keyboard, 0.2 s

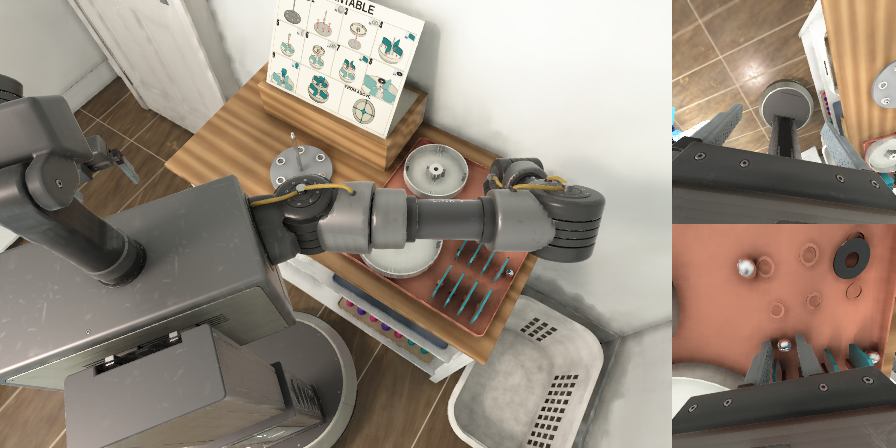R 316 983 451, 0 100 0, 82 1 -58, 32. L -530 691 455, 0 100 0, 94 0 35, 110. Base. Camera 1003, -5 89 45, 100 6 0

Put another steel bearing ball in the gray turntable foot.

R> x32
